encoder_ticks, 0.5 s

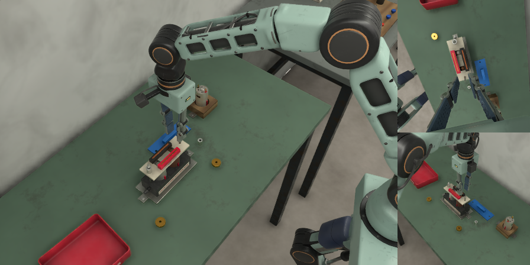R joints 16 35 14 81 -9 65 -69, 587 -64 1028, -1 0 -100, 93 -36 0, 29. Torso joints 374. Base. Camera 333 531 1841, 19 -59 -79, -95 -31 1
2229,2447,2211,2970,1942,2792,1264,29,374,0,0,2048

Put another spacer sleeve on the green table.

2115,2516,2217,2866,1928,2829,1372,29,374,0,0,2048
